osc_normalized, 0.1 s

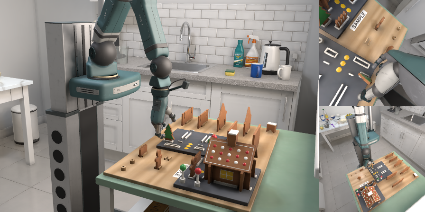R 412 -92 80, 9 60 -80, -15 -78 -60, 45, tips 13 0 125, 17 80 115, 6 41 78. Base. Camera 886 -1111 489, -43 86 -28, 89 45 2

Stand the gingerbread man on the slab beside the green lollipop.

[-0.001, 0.000, 0.060, 0.000, 0.000, 0.000, 0.11, 0.003, 0.014, -0.015, 0.000, 0.000, 0.000, 0.001, 0.006, -0.011, 0.000, 0.000, 0.000]
